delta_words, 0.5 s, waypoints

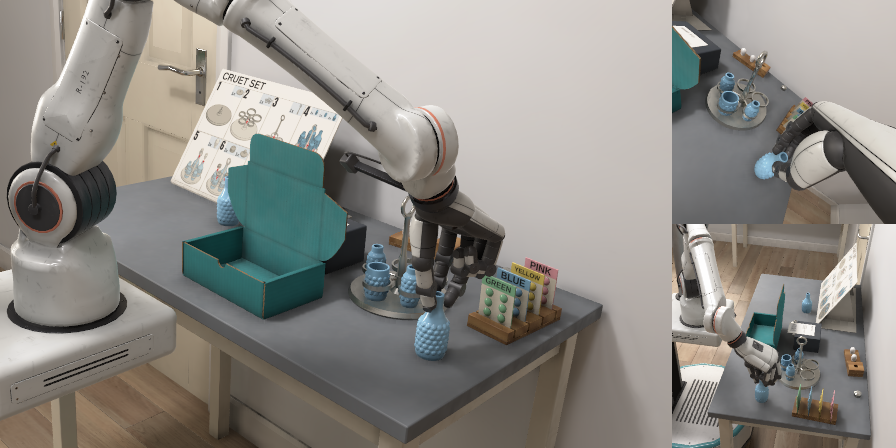R 187 489 1054, 0 100 0, 65 0 76, 11, tips 21 49 176, 34 79 178, 9 83 177, -14 57 89, -30 57 80. Base. Camera 1388, 3 35 94, 100 -8 0

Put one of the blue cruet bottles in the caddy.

R right 6 up 32 away 23 close 11t502507499i498496499m500497499r499502492l500502494 B500500500
